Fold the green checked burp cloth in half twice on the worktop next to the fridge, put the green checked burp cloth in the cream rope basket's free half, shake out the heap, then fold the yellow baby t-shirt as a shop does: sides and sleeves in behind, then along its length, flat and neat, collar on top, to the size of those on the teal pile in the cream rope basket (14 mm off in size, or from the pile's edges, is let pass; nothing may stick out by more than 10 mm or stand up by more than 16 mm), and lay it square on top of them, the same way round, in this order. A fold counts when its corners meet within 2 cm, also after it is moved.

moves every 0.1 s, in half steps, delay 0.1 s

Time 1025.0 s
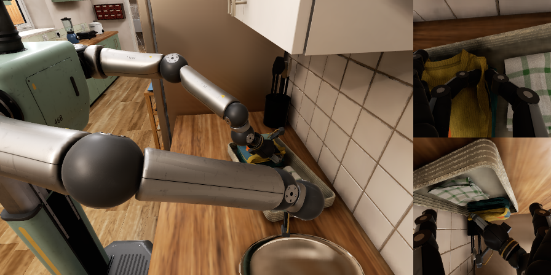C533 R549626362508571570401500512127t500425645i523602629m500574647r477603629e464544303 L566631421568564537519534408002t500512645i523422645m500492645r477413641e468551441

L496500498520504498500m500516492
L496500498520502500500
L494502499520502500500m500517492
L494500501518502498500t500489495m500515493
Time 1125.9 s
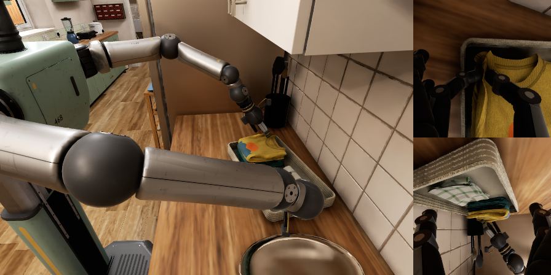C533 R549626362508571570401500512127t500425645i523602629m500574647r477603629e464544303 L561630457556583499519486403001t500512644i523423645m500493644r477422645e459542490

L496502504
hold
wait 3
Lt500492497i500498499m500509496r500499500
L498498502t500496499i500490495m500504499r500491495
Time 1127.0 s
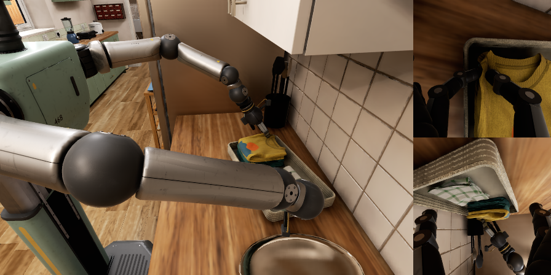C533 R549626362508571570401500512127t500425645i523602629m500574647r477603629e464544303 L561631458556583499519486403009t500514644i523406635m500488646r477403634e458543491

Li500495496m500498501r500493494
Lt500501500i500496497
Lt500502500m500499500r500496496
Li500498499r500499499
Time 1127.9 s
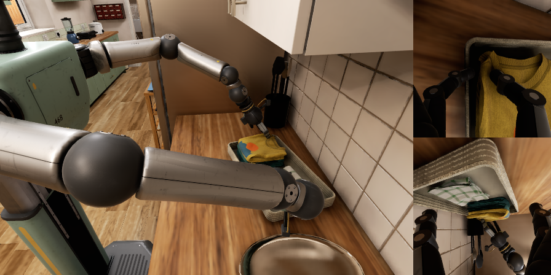C533 R549626362508571570401500512127t500425645i523602629m500574647r477603629e464544303 L561631458556583499519486403021t500520645i523397629m500482647r477397629e458543491

L498494500
L498494498t500502500m500498500
L496494498
L496494500t500502500m500498500
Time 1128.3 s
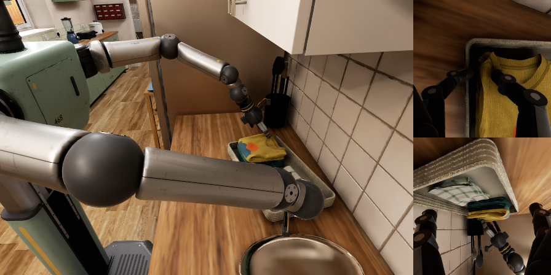C533 R549626362508571570401500512127t500425645i523602629m500574647r477603629e464544303 L561630458556583499519486403024t500522645i523397629m500480647r477397629e458542491

L498492500
L498490498t500503500m500498500
L498486498t500502500
L498484498t500502500m500498500
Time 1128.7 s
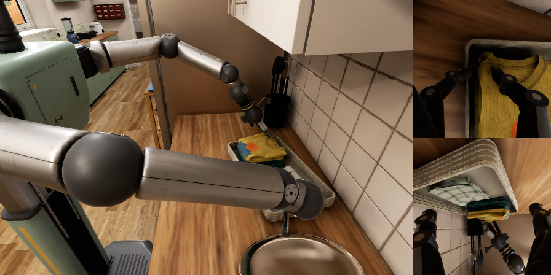C533 R549626362508571570401500512127t500425645i523602629m500574647r477603629e464544303 L561629458556583499519486403028t500524645i523397629m500478647r477397629e458542491

L498482498t500502500m500498500
L498482496t500502500m500498500
L498482496t500502500m500498500
L498482496t500502500m500498500
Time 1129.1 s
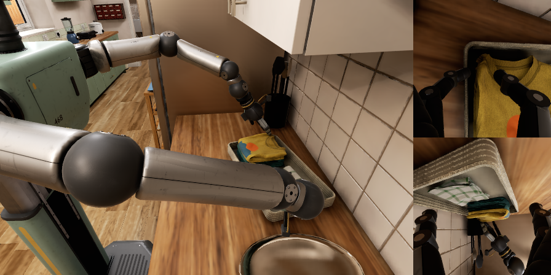C533 R549626362508571570401500512127t500425645i523602629m500574647r477603629e464544303 L561625458556583499519486403032t500526645i523397629m500476647r477397629e458540492

L498482498t500502500m500498500
L498482498t500502500
L498482498t500503500m500498500
L498484498t500502500
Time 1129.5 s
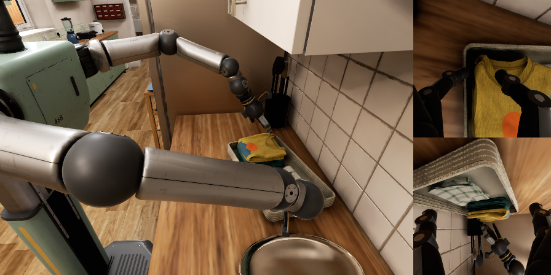C533 R549626362508571570401500512127t500425645i523602629m500574647r477603629e464544303 L561622457556583499519486403036t500528645i523397629m500474647r477397629e458538492

L498490498
hold
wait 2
L496498498t500502500m500498500
L493498495
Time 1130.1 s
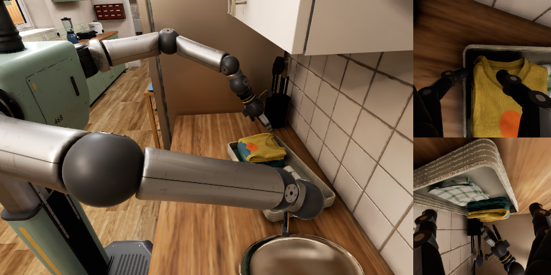C533 R549626362508571570401500512127t500425645i523602629m500574647r477603629e464544303 L562621457556583499519486403039t500529645i523397629m500472647r477397629e458537492

L491498493
L489498491502500500500
L489498491t500501500m500499500
L489500491t500502500m500498500
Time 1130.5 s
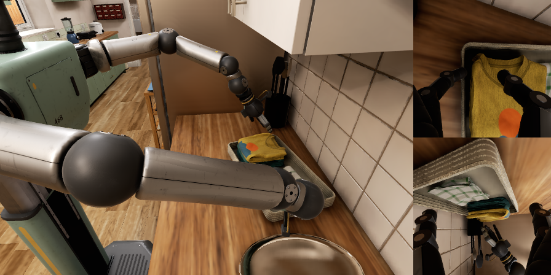C533 R549626362508571570401500512127t500425645i523602629m500574647r477603629e464544303 L560621456556583499519486403042t500531645i523397629m500471647r477397629e457537492

L489500491502500502500
L489498491
L489498491t500500499m500500499
L489498491t500503500m500497500
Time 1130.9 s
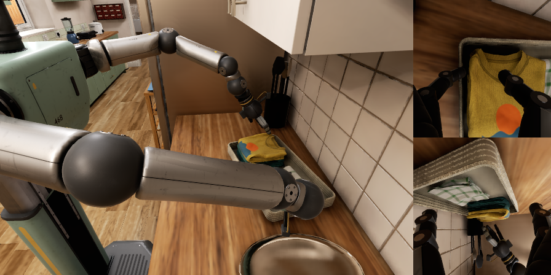C533 R549626362508571570401500512127t500425645i523602629m500574647r477603629e464544303 L559621454555583500519488403045t500532645i523397629m500469647r477397629e458537491

L489498491502500500500m500497500
L491498493t500503500
L491498491502500502500
L489498491t500503500m500498500
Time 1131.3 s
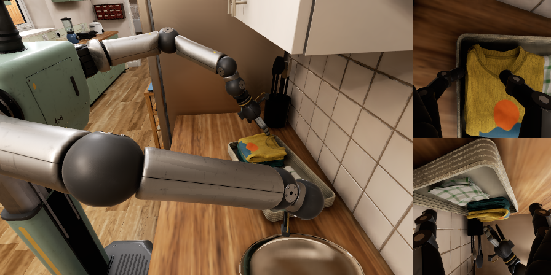C533 R549626362508571570401500512127t500425645i523602629m500574647r477603629e464544303 L557621452555583501519488403049t500534645i523397629m500467647r477397629e458536491

L489498491t500503500m500497500
L489498491
L489498491502500502500
L489498491t500502500m500498500
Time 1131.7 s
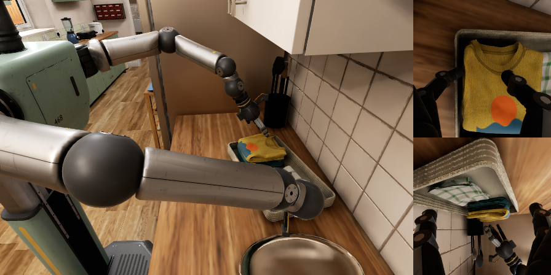C533 R549626362508571570401500512127t500425645i523602629m500574647r477603629e464544303 L555621450554584501519489402055t500537645i523397629m500465647r477397629e458536491

L491498491t500503500m500497500
L491498491502502500500
L489498491
L489498491
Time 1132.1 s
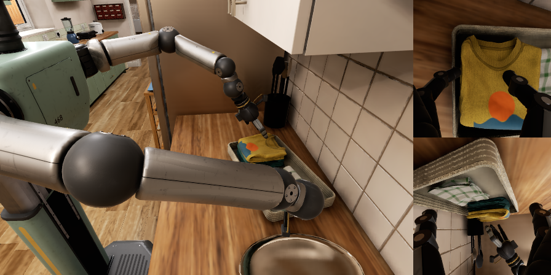C533 R549626362508571570401500512127t500425645i523602629m500574647r477603629e464544303 L554621449554584502519490402058t500539645i523397629m500463647r477397629e458536490

L489498493502500502500t500503500m500497500
L489500491
L489500491
L489500491
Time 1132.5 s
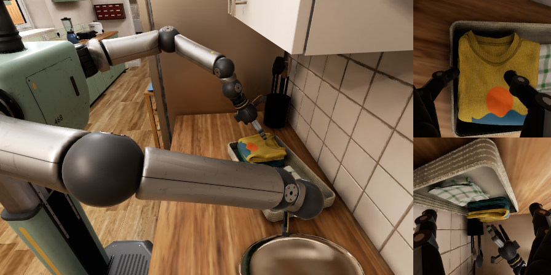C533 R549626362508571570401500512127t500425645i523602629m500574647r477603629e464544303 L552621447553585503518492402063t500541645i523397629m500460647r477397629e459535489

L491498493t500503500m500497500
L489498491502500502500t500503500
L489498491
L491498491
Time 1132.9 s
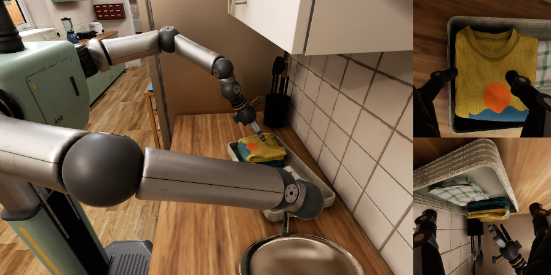C533 R549626362508571570401500512127t500425645i523602629m500574647r477603629e464544303 L550621445553585504519493402068t500543645i523397629m500458647r477397629e459535489

L489498491502500500500t500502500m500498500
L489498491t500503500m500497500
L489498493
L489498491502500502500
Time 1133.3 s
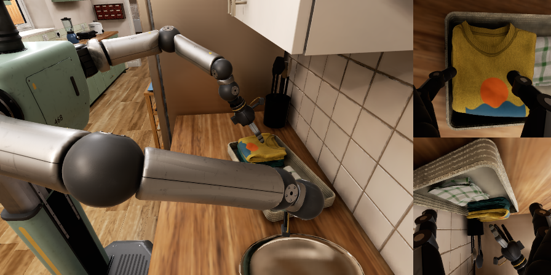C533 R549626362508571570401500512127t500425645i523602629m500574647r477603629e464544303 L548621443553585505519494402072t500545645i523397629m500456647r477397629e459535488

L491498491
L491500491t500503500m500497500
L489500491
L489498493502500502500m500498500
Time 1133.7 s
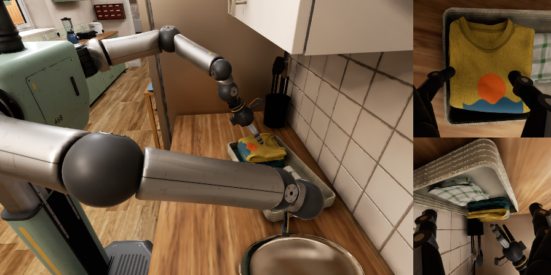C533 R549626362508571570401500512127t500425645i523602629m500574647r477603629e464544303 L547622441552585506519495402075t500547645i523397629m500454647r477397629e460534487

L489498493t500501500m500500499
L489498491t500503500m500497500
L489498491t500503500
L491498491502502500500
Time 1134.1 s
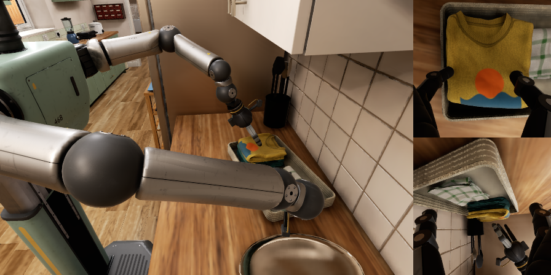C533 R549626362508571570401500512127t500425645i523602629m500574647r477603629e464544303 L545622439551586506519496402079t500549645i523397629m500452646r477397629e460534486

L491498491
L489500493502500502500t500502500m500498500
L489498493t500503500m500497500e506496485
L491498491e506496485
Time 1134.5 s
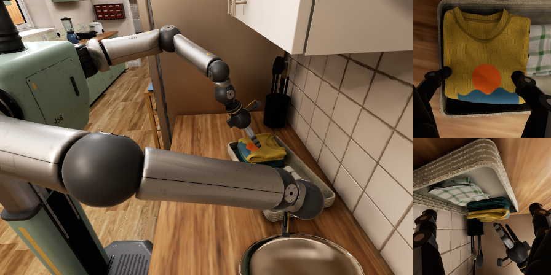C533 R549626362508571570401500512127t500425645i523602629m500574647r477603629e464544303 L543622438551586507518498402084t500552645i523397629m500449647r477397629e461534485

L489498491
L489498493502500500500t500502500
L489498493502500502500t500503500m500498500
L489500491t500503500
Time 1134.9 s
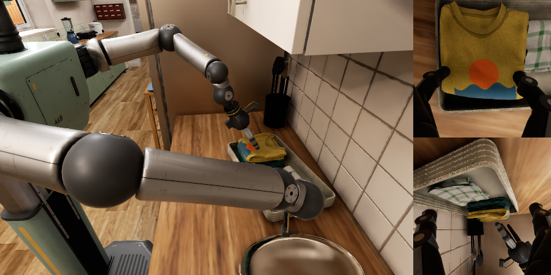C533 R549626362508571570401500512127t500425645i523602629m500574647r477603629e464544303 L542622436551586508518498402089t500554645i523397629m500447647r477397629e461533483

L491498491m500498500
L491498491502500500500
L491502495
L494506499
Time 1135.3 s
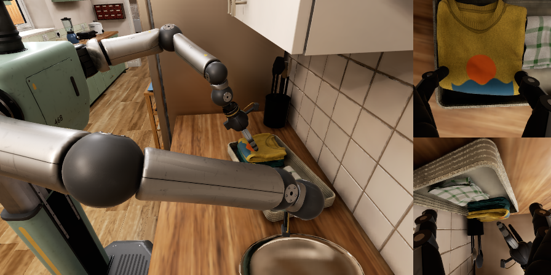C533 R549626362508571570401500512127t500425645i523602629m500574647r477603629e464544303 L540622434550586509518500402093t500556645i523397629m500445647r477397629e462533482

L496510500
L496510500
L496510500
L496510500
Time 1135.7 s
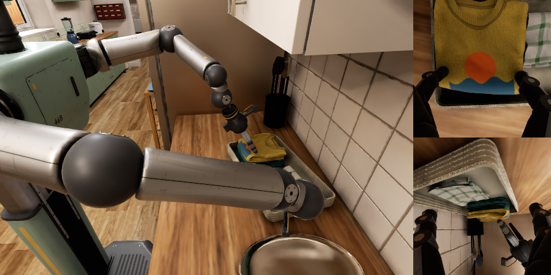C533 R549626362508571570401500512127t500425645i523602629m500574647r477603629e464544303 L539624434550586509518500402093t500556645i523397629m500445647r477397629e462534482

L496510500
L496508500
L496508500
L496506500
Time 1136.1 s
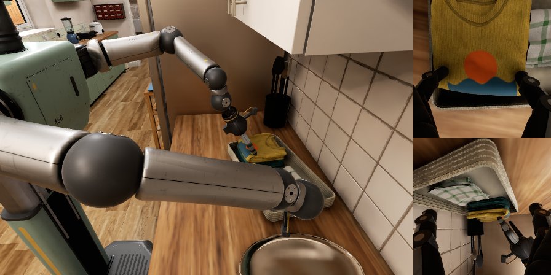C533 R549626362508571570401500512127t500425645i523602629m500574647r477603629e464544303 L539627434550586509518500402093t500556645i523397629m500445647r477397629e462535481

L498506500
L498504498
L496504498502500502500
L496504500
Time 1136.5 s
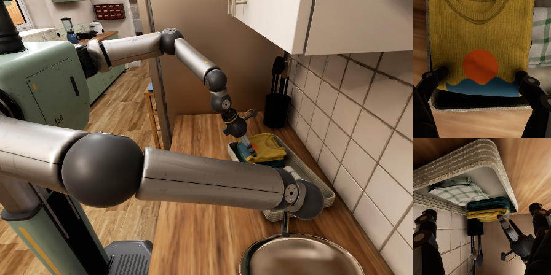C533 R549626362508571570401500512127t500425645i523602629m500574647r477603629e464544303 L539628433550586509518500402094t500556645i523397629m500445647r477397629e462536481

L496506500
L496506500
L496506500
L496506500
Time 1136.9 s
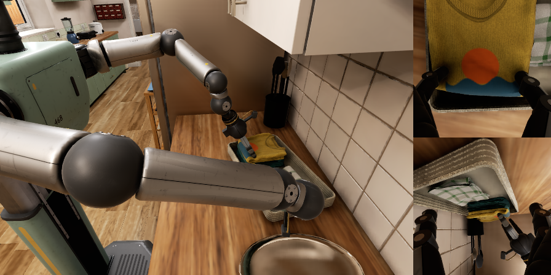C533 R549626362508571570401500512127t500425645i523602629m500574647r477603629e464544303 L539630433549587510518501402094t500556645i523397629m500445647r477397629e463537480

hold
hold
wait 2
L498500500502500500500
hold
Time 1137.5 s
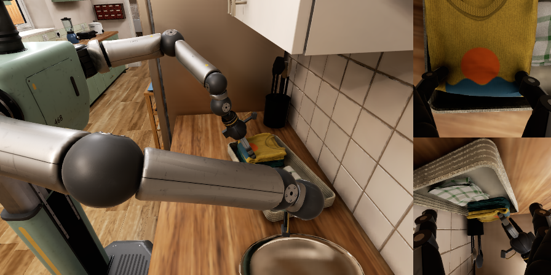C533 R549626362508571570401500512127t500425645i523602629m500574647r477603629e464544303 L539631433549587510518501402094t500557645i523397629m500445647r477397629e463537480

hold
Lm500499499
hold
Lt500501499
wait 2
Lt500501500
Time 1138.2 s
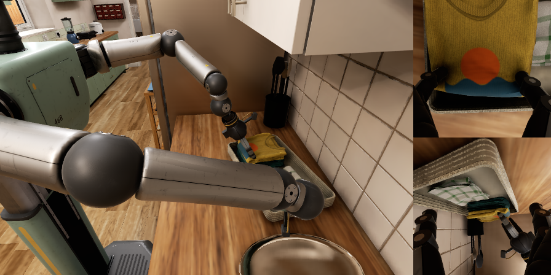C533 R549626362508571570401500512127t500425645i523602629m500574647r477603629e464544303 L539631433549586511518502402095t500557644i523397629m500444646r477397629e463537480

hold
L496498500500502500500m500500501
hold
L496498500500502500500t500500501
L494498499498504500500t500499501
hold
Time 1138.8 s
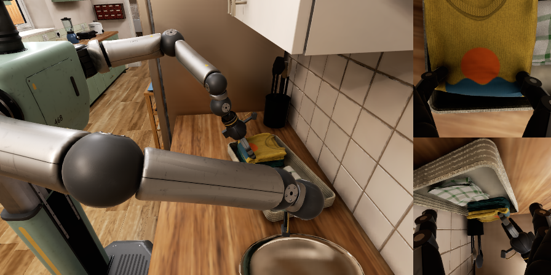C533 R549626362508571570401500512127t500425645i523602629m500574647r477603629e464544303 L539631433549587510517502401096t500558645i523397629m500445647r477397629e463537480

L496498500500504500500
L496498500
hold
hold
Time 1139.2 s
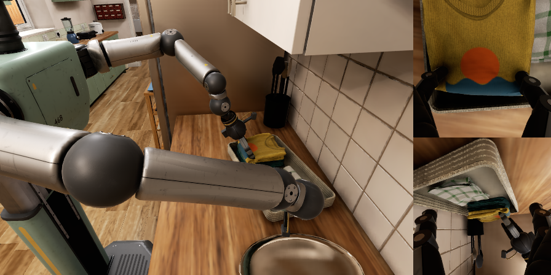C533 R549626362508571570401500512127t500425645i523602629m500574647r477603629e464544303 L538631433549587508514502401095t500557645i523397629m500444647r477397629e462537481

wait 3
Lm500501500
Lt500502499m500498499
L498496500t500503499
L498492500m500497500
L498488500
L496484500m500499500
L498478500
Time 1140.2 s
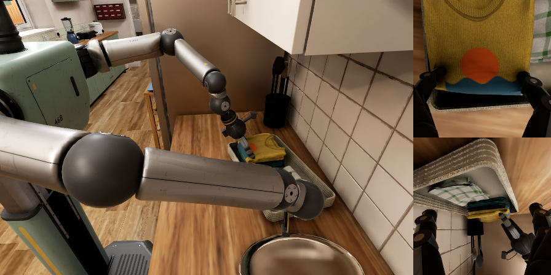C533 R549626362508571570401500512127t500425645i523602629m500574647r477603629e464544303 L538630433549587509514502401099t500559645i523397629m500442646r477397629e462536481

L498474500
L498476500
L498482500
L500488500
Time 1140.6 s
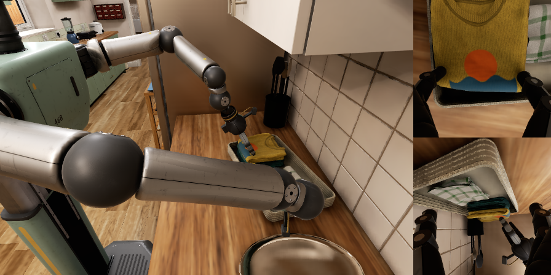C533 R549626362508571570401500512127t500425645i523602629m500574647r477603629e464544303 L538625433549587509514502401100t500560644i523397629m500442646r477397629e462534482

L500492502
L504496504500498500500
L509498505
L515498506498498498500
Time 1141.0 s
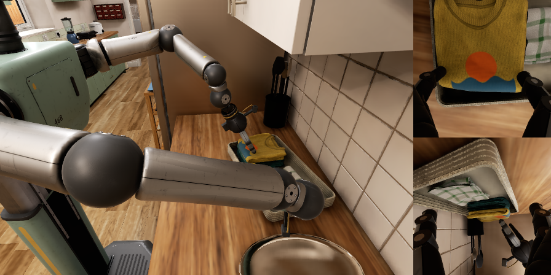C533 R549626362508571570401500512127t500425645i523602629m500574647r477603629e464544303 L539624434549587509515502401100t500560644i523397629m500442646r477397629e462533482

L519498508
L519498510500498500500
L521498510t500498500m500502500
L521498510500498500500t500498501i500501501m500503501r500501501
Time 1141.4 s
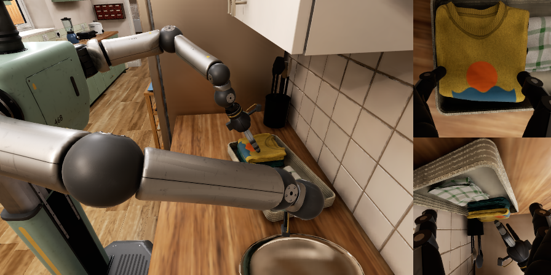C533 R549626362508571570401500512127t500425645i523602629m500574647r477603629e464544303 L543623435549587509516501401100t500560644i523397629m500442646r477397629e462534481

L521498510i500501500m500502500r500500499
L521498510500498498500m500502501r500501501
L519498508i500501500r500501501
L515498506498498500500i500499499m500501500r500502502
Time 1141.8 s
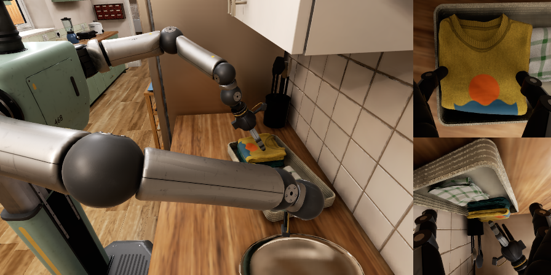C533 R549626362508571570401500512127t500425645i523602629m500574647r477603629e464544303 L548623437549587509518501402096t500558645i523400632m500444647r477398630e463535479

L511498505498498500500
L504498504r500501501
L500500502500498498500t500499500i500496496m500499500r500498498
L498504502
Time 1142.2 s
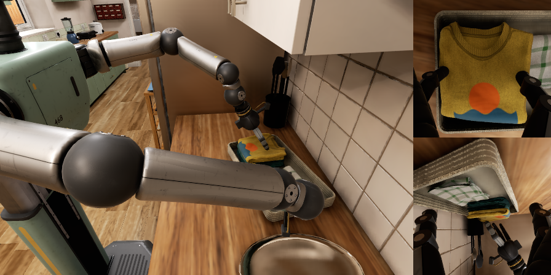C533 R549626362508571570401500512127t500425645i523602629m500574647r477603629e464544303 L551624438549587509519500402095t500558645i523402633m500446647r477400631e463535478

L498512502
L498516500498500500500r500497497
L498518500
L496516500
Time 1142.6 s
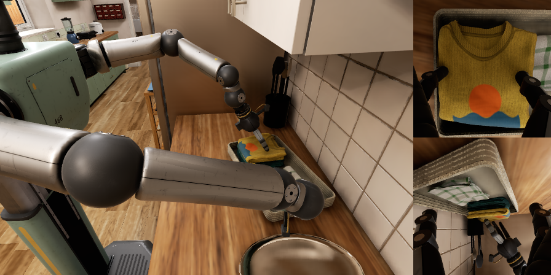C533 R549626362508571570401500512127t500425645i523602629m500574647r477603629e464544303 L552626439549586509520499402095t500557645i523403634m500445647r477400632e464537478

L496514500i500496497
L496508500
L496504500
L498502500498500500500i500496496
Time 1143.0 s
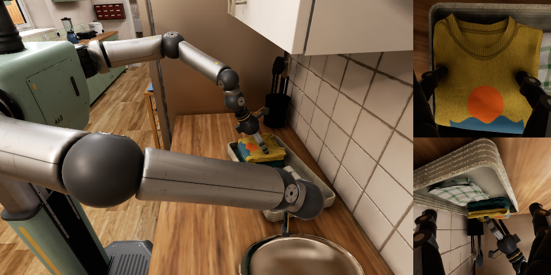C533 R549626362508571570401500512127t500425645i523602629m500574647r477603629e464544303 L551629439549587509520499402095t500557645i523402633m500445647r477400631e464539478

L498500500
Li500496497
hold
hold
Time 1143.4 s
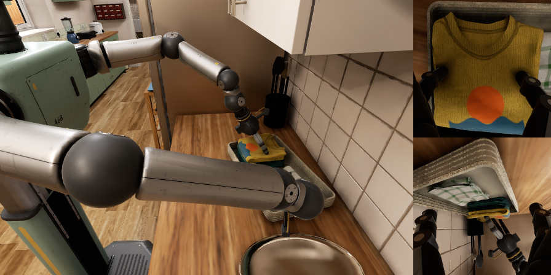C533 R549626362508571570401500512127t500425645i523602629m500574647r477603629e464544303 L552630439549587508520498402095t500557645i523401632m500445647r477400631e464539478

Li500499499
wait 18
L496496500t500502500m500498500
L496492500
L498488500
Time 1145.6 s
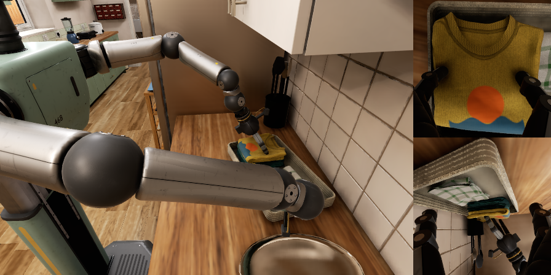C533 R549626362508571570401500512127t500425645i523602629m500574647r477603629e464544303 L551630439549587508520498402095t500558645i523398629m500444647r477400631e464539478

L498486500
L498482500
L498478500
L498478500
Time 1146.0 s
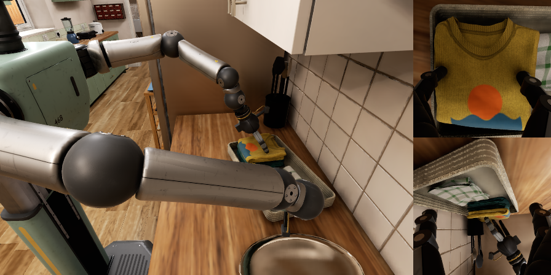C533 R549626362508571570401500512127t500425645i523602629m500574647r477603629e464544303 L551627439549587508519498402098t500559645i523398629m500443647r477400631e463538479

L496482500
L498488502
L500492502
L502496502
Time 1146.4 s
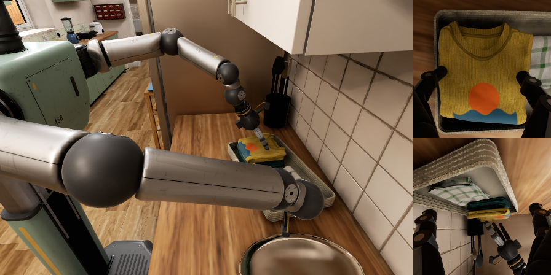C533 R549626362508571570401500512127t500425645i523602629m500574647r477603629e464544303 L551624439549587508519498402098t500559645i523398629m500443647r477400631e463536479

L506498503
L513498505502500500500
L517498504
L519498504
